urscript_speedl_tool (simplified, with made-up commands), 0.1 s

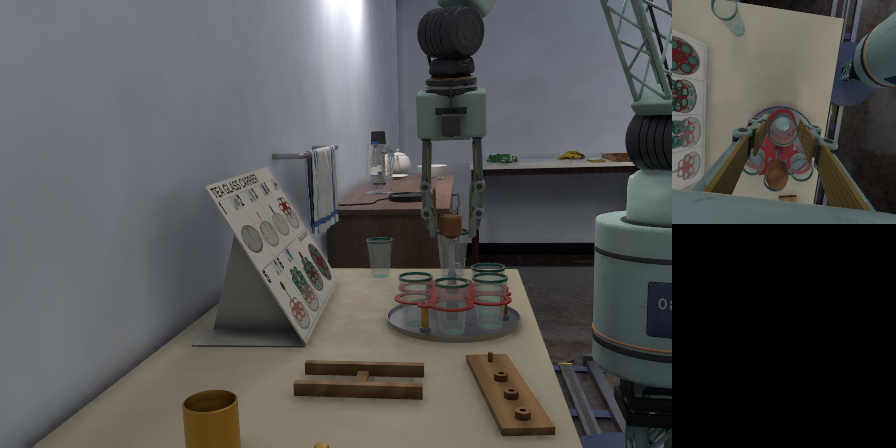R 209 194 1172, 2 99 12, 98 0 -19, 57. Camera 358, -1 16 99, 100 4 0

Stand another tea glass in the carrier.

speedl(in_tool([-0.009, 0.000, 0.093, 0.00, 0.00, 0.00]), a=5)
rq_move(176)
